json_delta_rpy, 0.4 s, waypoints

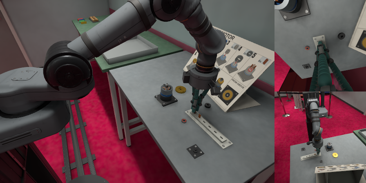R 644 -107 37, 0 0 -100, 87 49 0, 4. Base. Camera 209 -477 535, 32 73 -60, 90 -43 -5

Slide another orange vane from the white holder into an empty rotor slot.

{"arm": {"position": {"x": -3.7, "y": 17.0, "z": 52.9}, "rotation": {"roll": -0.2, "pitch": 0.0, "yaw": -7.4}, "grip": 0.00}, "base": {"forward": 0.0, "left": 0.2, "turn_left": 0.0}}
